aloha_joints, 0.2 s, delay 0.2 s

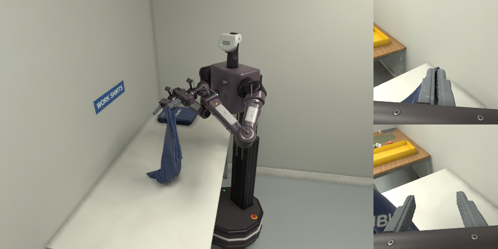R joints -1 7 0 137 -40 -57 38, 526 -117 1233, 89 32 -33, 32 -95 -4, 60. L joints 52 33 -54 133 14 -91 49, 537 64 1353, 96 -4 -26, -3 -100 5, 3. Torso joints 874. Base. Camera 1125 1192 1909, -46 -76 -47, -84 54 -4
[0.913, 0.585, -0.947, 2.319, 0.242, -1.587, 0.857, 0.03, -0.016, 0.114, -0.001, 2.393, -0.706, -0.999, 0.663, 0.54, 0.874, 0.000, 0.000, 0.000]

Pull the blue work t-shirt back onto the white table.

[0.999, 0.497, -0.874, 2.265, 0.216, -1.615, 0.780, 0.00, -0.080, 0.110, 0.119, 2.406, -0.833, -0.833, 0.690, 0.54, 0.875, 0.000, 0.000, 0.000]
